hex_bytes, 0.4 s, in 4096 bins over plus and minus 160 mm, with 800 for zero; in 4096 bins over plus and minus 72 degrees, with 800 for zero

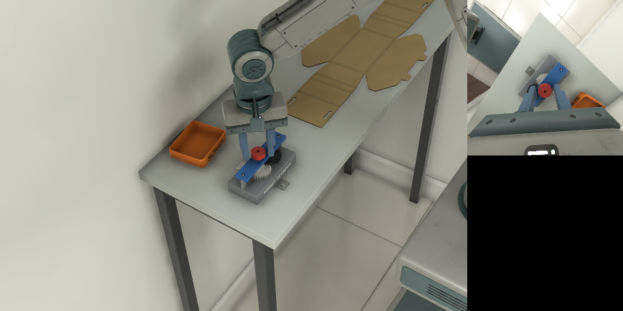R -24 881 883, 0 100 0, -99 0 -14, 36. Camera 961, -6 71 70, 100 8 0

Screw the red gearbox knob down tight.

7FE7FF7FA8047FC2EBAB3
